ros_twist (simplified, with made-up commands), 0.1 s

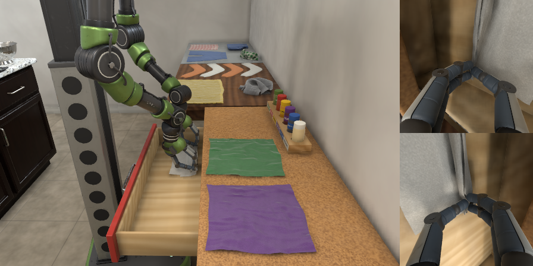R 262 -126 726, 53 -9 -84, 83 -14 54, 0, tips 0 -5 143, 12 9 145, -12 9 145. L 305 65 733, 53 -9 -84, -83 14 -54, 0, tips 0 17 144, 12 4 145, -12 4 145. Base. Camera 181 -1101 1369, 11 89 -45, 99 -13 -2

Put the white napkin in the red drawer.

right_twist: {linear: {x: 0.000, y: 0.000, z: 0.000}, angular: {x: 0.00, y: 0.00, z: 0.00}}
right_gripper: {position: 0.000}
right_thumb: {thumb_x: 0.000, thumb_y: 0.000, thumb_z: 0.000}
right_index: {index_x: 0.000, index_y: 0.000, index_z: 0.000}
right_middle: {middle_x: 0.000, middle_y: 0.000, middle_z: 0.000}
left_twist: {linear: {x: 0.000, y: 0.000, z: 0.000}, angular: {x: 0.00, y: 0.00, z: 0.00}}
left_gripper: {position: 0.000}
left_thumb: {thumb_x: 0.000, thumb_y: 0.000, thumb_z: 0.000}
left_index: {index_x: 0.000, index_y: 0.000, index_z: 0.000}
left_middle: {middle_x: 0.000, middle_y: 0.000, middle_z: 0.000}
cmd_vel: {linear: {x: 0.000, y: 0.000}, angular: {z: 0.00}}
